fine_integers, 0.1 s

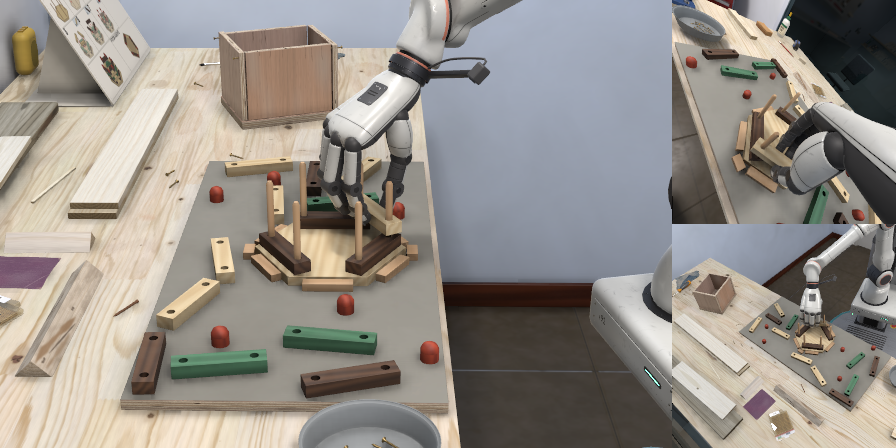R 487 -218 78, -1 1 -100, 94 35 0, 22, tips 21 42 177, 30 86 178, 5 86 177, -18 82 173, -39 83 156. Base. Camera 829 1246 736, -18 -89 -42, -98 20 -1
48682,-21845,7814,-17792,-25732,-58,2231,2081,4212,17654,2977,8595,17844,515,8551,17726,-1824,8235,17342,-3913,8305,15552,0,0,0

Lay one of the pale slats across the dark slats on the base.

48649,-21762,6955,-17824,-25755,-57,672,1982,5089,17456,2966,8175,17730,514,8516,17715,-1790,7969,17248,-3909,8301,15553,-3,-11,0
